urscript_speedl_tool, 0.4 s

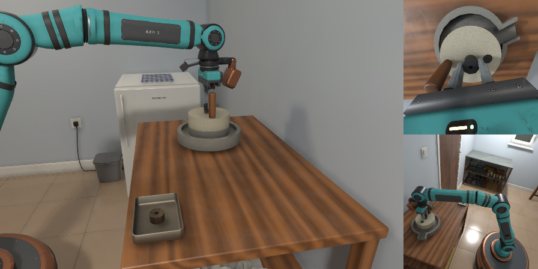R 23 248 923, 0 100 0, -28 0 96, 34. Camera 1185, 0 37 93, 100 1 0

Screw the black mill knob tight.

speedl(in_tool([0.000, 0.002, 0.000, -0.01, -0.01, 1.96]), a=5)
rq_move(255)
